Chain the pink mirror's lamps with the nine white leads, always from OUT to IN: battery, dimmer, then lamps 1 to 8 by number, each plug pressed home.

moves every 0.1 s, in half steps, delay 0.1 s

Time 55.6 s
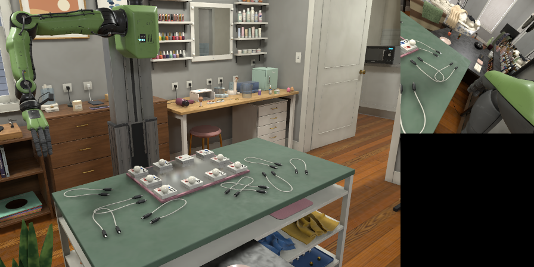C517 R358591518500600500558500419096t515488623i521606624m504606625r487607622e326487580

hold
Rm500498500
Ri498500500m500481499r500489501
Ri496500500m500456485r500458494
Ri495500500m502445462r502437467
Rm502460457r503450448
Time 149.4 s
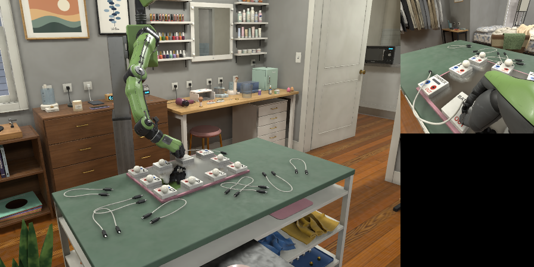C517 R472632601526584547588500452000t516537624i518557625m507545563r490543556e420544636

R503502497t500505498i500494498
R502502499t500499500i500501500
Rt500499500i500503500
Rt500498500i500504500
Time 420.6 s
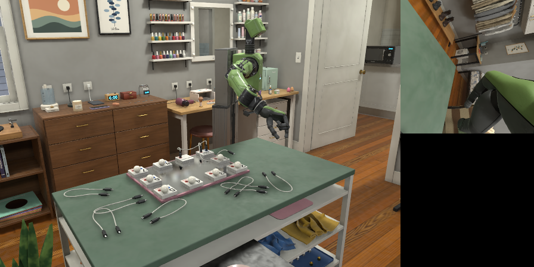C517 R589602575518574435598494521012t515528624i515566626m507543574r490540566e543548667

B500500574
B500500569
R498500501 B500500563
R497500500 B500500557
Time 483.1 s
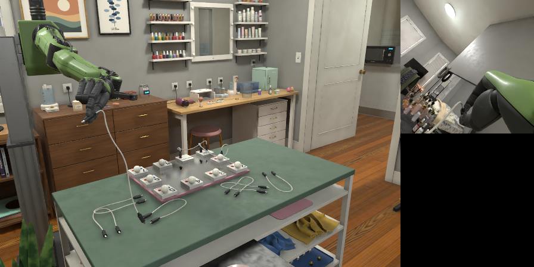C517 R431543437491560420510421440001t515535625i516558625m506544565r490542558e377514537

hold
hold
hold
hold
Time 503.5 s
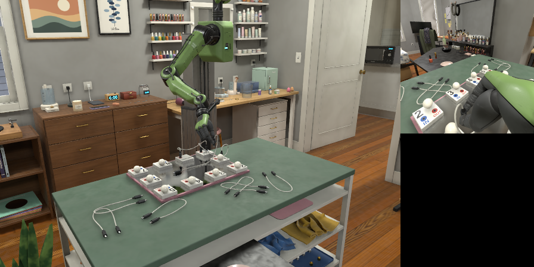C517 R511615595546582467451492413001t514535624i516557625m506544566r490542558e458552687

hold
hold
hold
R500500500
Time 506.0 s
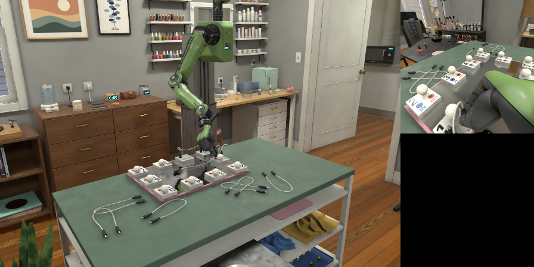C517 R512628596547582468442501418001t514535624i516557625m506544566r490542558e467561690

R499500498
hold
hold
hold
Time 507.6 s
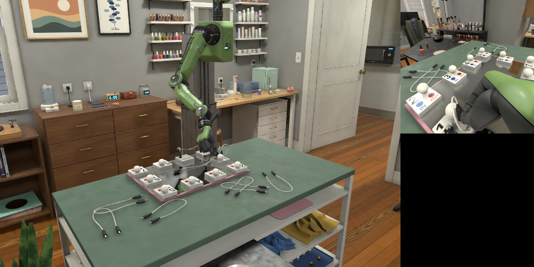C517 R512629596548582469444501417000t515540623i517553624m506544566r490542558e468561690

hold
R500500500t500503501i500497501
Rt500502499i500497499r500500501
Rt501506497i501493497m500500498r500500498
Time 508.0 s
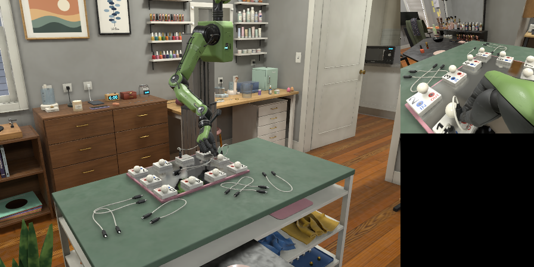C517 R513629596548582469444501417000t515540625i516553626m506543574r490541566e468561690

Rt501508498i501493498m500500497r500500497
Rt500506499i500498499m500500497r500500497
Ri500499500m500500499r500500499
Rt501505499i500499500m500500501r500500501
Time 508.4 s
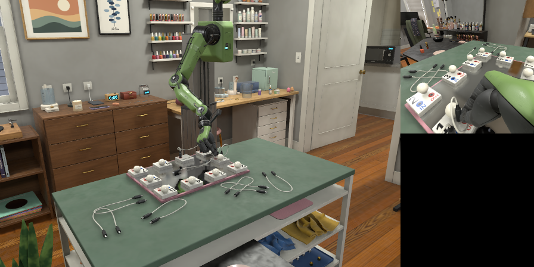C517 R513629596548582469444501417000t514539625i517550625m506543571r490541563e468561690

Rm500500502
Rt501509498i501494498m500500501
Rm500500498r500500498
Rt501509497i501492497m500500497r500500497
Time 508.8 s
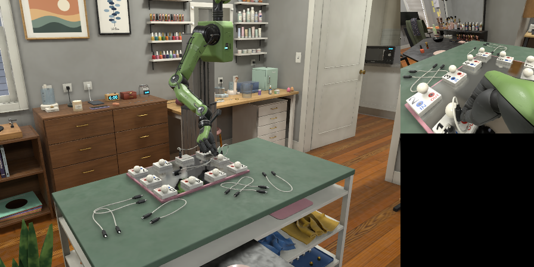C517 R513629596548582469444501417000t514541625i517552626m506543572r490541564e468561690

Rt501506498i501494498m500500497
Rt501506498
hold
R497498503t501502499i500498499m500500502r500500502
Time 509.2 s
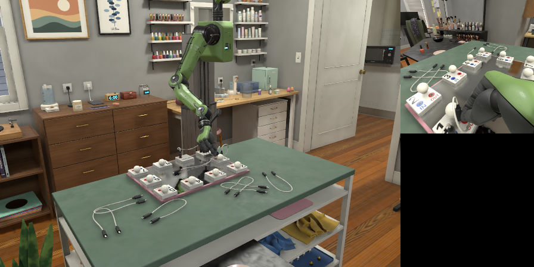C517 R513629596548582469444501417000t514542625i516552626m506544569r490541561e468561690

R494492505t501497500i500503500m500500504r500500504
R486486509498500501500t501489500i499511500m500500505r500500504
R481478511t501495500i500505500r500500503
R474466516497500500500t500491500i499509500
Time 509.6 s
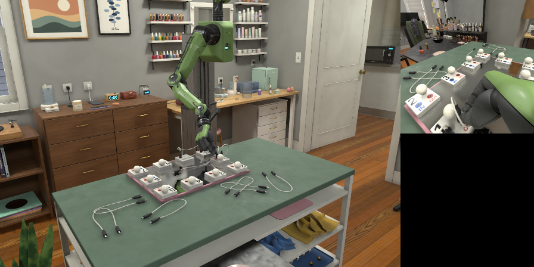C517 R511627597547582468444500417000t515536625i516558626m506543574r490540565e465560690

R476452518497500500500t500496500i499503500
R477440516496500501500t500494500i499506500
R483432514494500499500
R486428511494500499500
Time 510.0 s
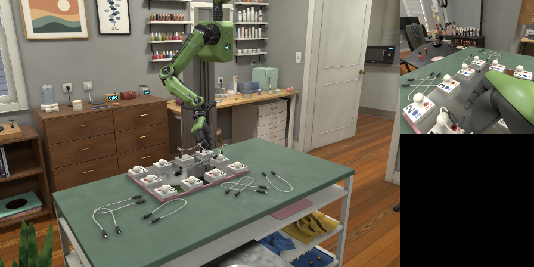C517 R506616600547582466444498417010t515529625i515564626m506544574r490540566e455551689

R492440509
R497466505497500500500
hold
hold
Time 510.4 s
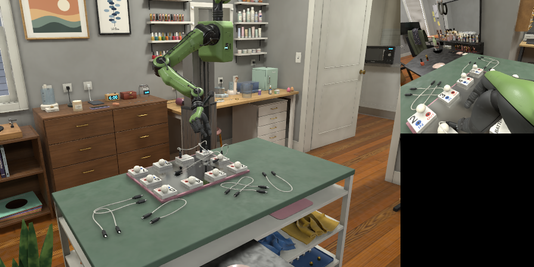C517 R504606601547580464443496418012t515528625i515566626m506544574r490540566e447537684

hold
hold
hold
hold
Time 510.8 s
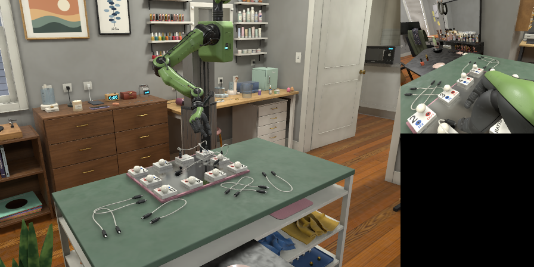C517 R504606601547580464443496418012t515528625i515566626m506544574r490540566e447537684

R501486492496492514500
R499474483492484525500
R499464477490480532500
R499464477491482533500
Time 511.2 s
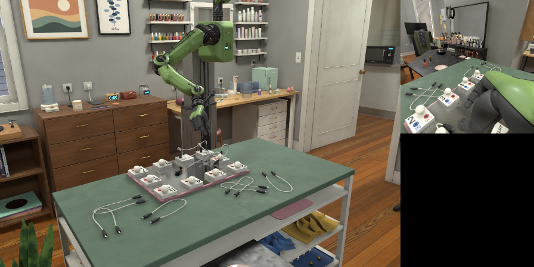C517 R504603599541584464450488414012t515528625i515566626m506544574r490540566e447535683

R502460475490482535500
R502460475490482535500
R501458473488484533500
R498460473490484532500
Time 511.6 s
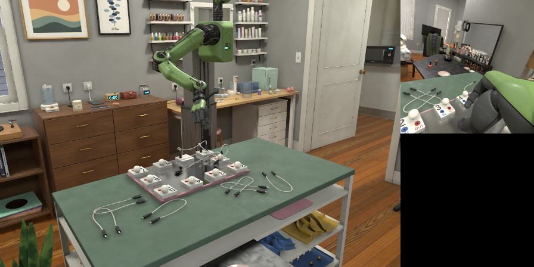C517 R503596594524590463467471410012t515528625i515566626m506544574r490540566e448531679

R497460474491484533500
R494460474490486535500
R494458474491486536500
R491462474491486536500
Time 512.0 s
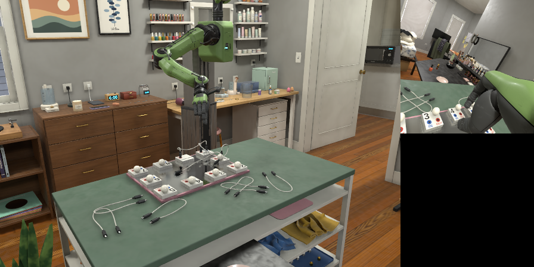C517 R501587589506591459485460410012t515528625i515566626m506544574r490540566e449526676

R487464475494488536500
R484468474494490536500
R481472477494490536500
R478474477497490537500
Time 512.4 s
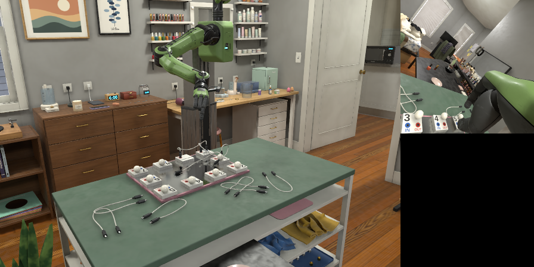C517 R498581583486588455504455411012t515528625i515566626m506544574r490540566e450524673

R477476478497490537500
R474478478498490538500
R471476477498492538500
R470476476498492538500
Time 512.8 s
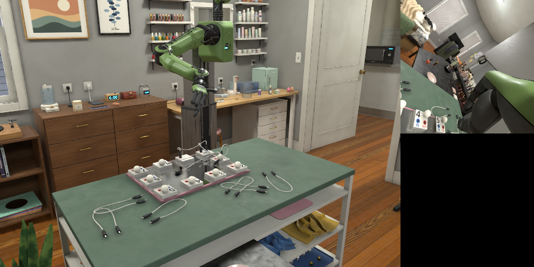C517 R492576578467581452522458412012t515528625i515566626m506544574r490540566e451522672

R468476474499492537500
R468478474501492538500
R467478473501492538500
R464480473503492539500
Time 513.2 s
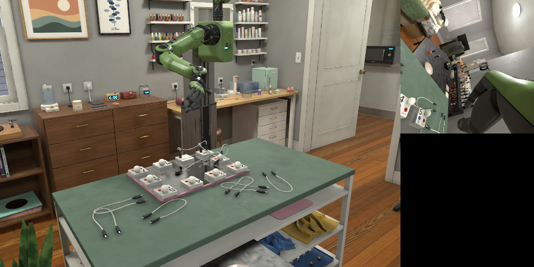C517 R484571573449570450538466414012t515528625i515566626m506544574r490540566e452521671

R461484475503492539500
R460492476505492537500
R462496479506492532500
R469498481505492527500
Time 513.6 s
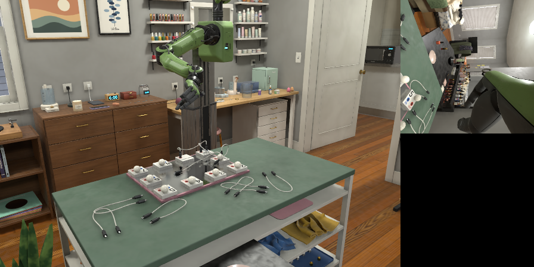C517 R476568568435557450550481415012t515528625i515566626m506544574r490540566e453522670

R481498490503496516500
hold
hold
hold
hold
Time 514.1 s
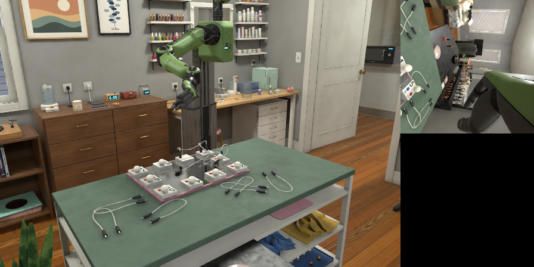C517 R472568566431552449553488416012t515528625i515566626m506544574r490540566e454523670

hold
R500504500e499504498
R500514500e499514498
R501524502e500526500
R503534500e500536500
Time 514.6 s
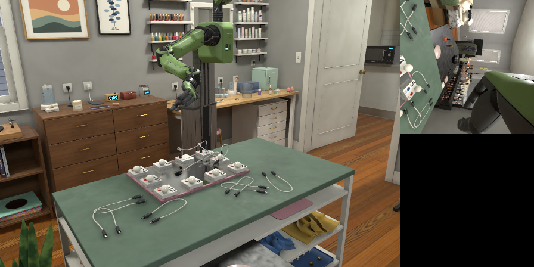C517 R472569566431551449553488416012t515528625i515566626m506544574r490540566e453524670

R502544499e500544500
R500554500e501554502
R500556500e501556502
R501554502e501554502
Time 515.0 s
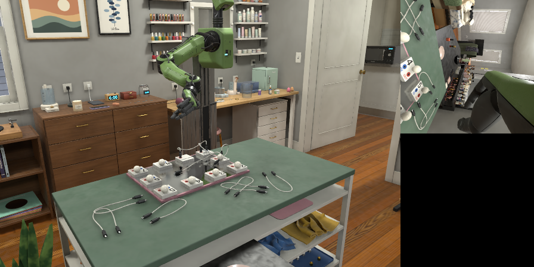C517 R472579566431552449553488416012t515528625i515566626m506544574r490540566e454533670

R500550500e501550502
R500548500e500548500
R500550500e500550500
R503550500498500501500e500548500
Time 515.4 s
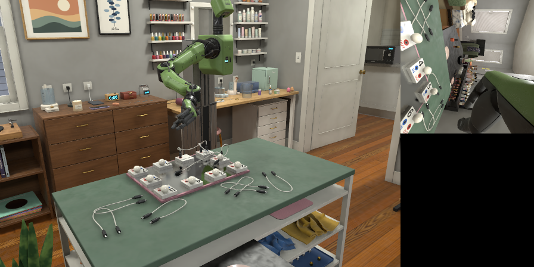C517 R472589566431552449553488416012t515528625i515566626m506544574r490540566e454544670

R501548502e500548500
R500546500e500546500
R500546500e500546500
R500550500e501550502
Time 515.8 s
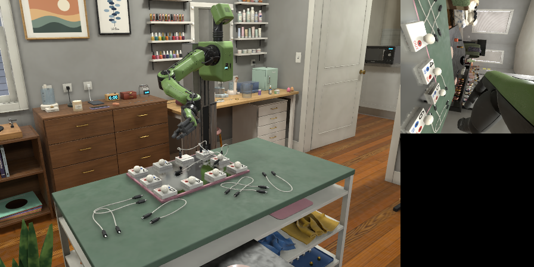C517 R472599566431552449553488416012t515528625i515566626m506544574r490540566e454554670

R503550500e500550500
R503550500e501550502
R500546500e500546500
R500548500e500548500
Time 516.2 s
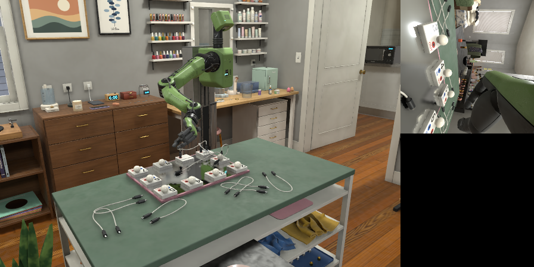C517 R472609566431552449553489416012t515528625i515566626m506544574r490540566e454564670

R500548500e500546500
R501550502e500548500
R500548500e500546500
R500544500e500544500
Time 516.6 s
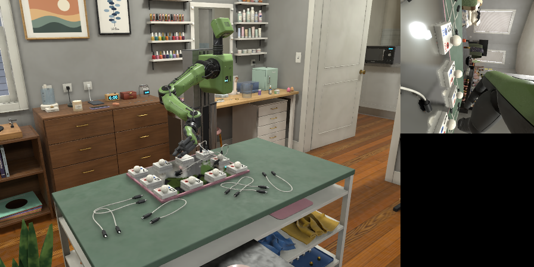C517 R472619566431552449553488416012t515528625i515566626m506544574r490540566e454574670

R500536500e497538497
R501526502e499526498
R501514502
hold
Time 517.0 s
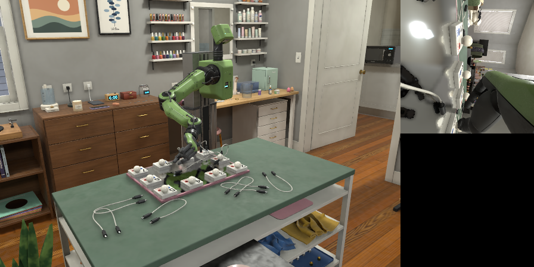C517 R472626566431551449553488416012t515528625i515566626m506544574r490540566e453582670

hold
R500500500
hold
hold
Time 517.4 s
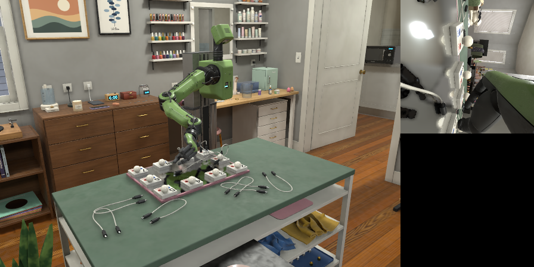C517 R472626566431552449553488416012t515528625i515566626m506544574r490540566e453582670

R501532502505498496500t500504499i500497499
R501560502509496495500t501508498i501493498m500500498r500500498
R501564502509498495500t500504499i500497499m500500499r500499500
R502542499506498498500t500505499i500496499m500500499r500500499
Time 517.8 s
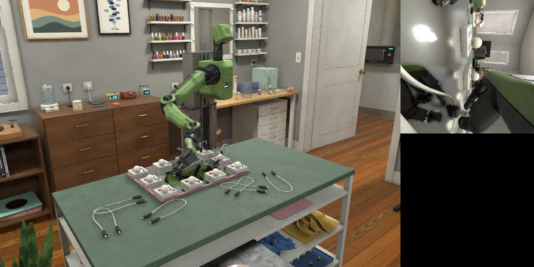C517 R472634566433555450554490417004t515533624i516561624m506544573r490540565e455587671

R501520502t501507498i501494498m500500497r500500497
Rt503509497i502491497
Rm500500497r500500497
R499506498i501492498m500500497r500500497
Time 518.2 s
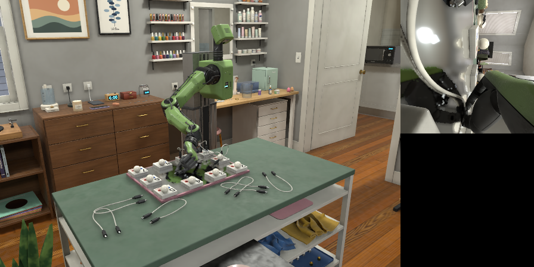C517 R473637566434557451555491417000t513537622i516559624m507544571r490540562e457591672

Rt502506499m500500497
Rm500500497r500500497
Rt502507499i501492498m500500497r500501497
Rt503508498m500500497
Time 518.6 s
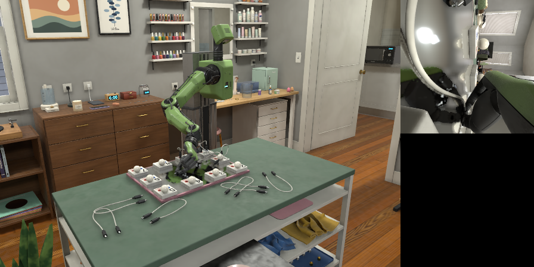C517 R473637566434557451555491417000t513537623i516559624m507544567r490540559e457591672

hold
Rt503509497i502491497m500501498r500501499
hold
hold
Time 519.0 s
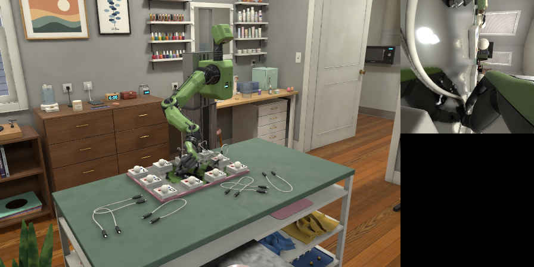C517 R473637566434557451555491417000t513537623i516558624m507545564r490542557e457591672

Rm500500499r499501499
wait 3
R497500500
R497490500498502501500
R500476500496502501500
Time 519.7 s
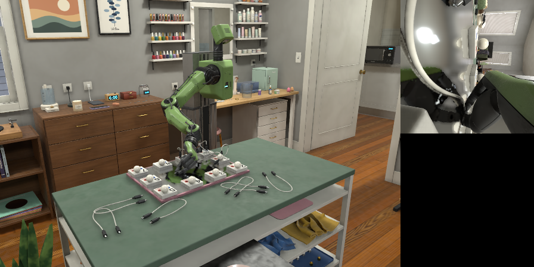C517 R473637566434556451555491417000t514537623i517559624m507545563r489543556e457591672

R503468500494502502500t501505499i500494498
R501470502t500502500i499497499
R501482502497500503500m500500502r501499501
R500490500r501499502
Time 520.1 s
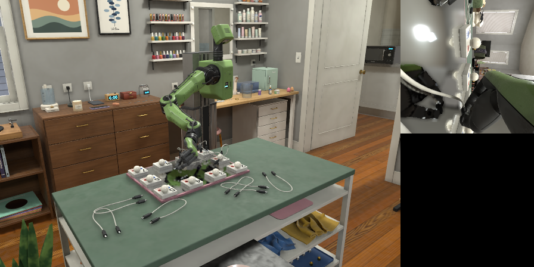C517 R473631566433554450554489416001t514535624i516559624m507545563r489543556e455587671

Rt501504499
hold
hold
hold
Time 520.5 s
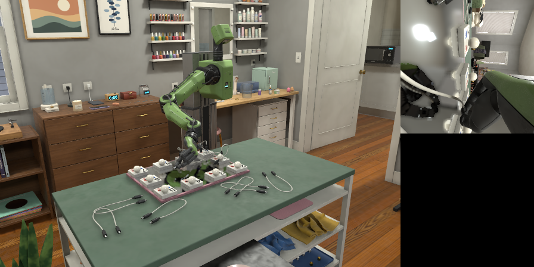C517 R473631566432554449554490417001t514535624i516559624m507545565r490542558e454586671

hold
R500494500t500504499m500500501r500500501
R500486500e499486498
R500476500e500476500
R500466500e500466500
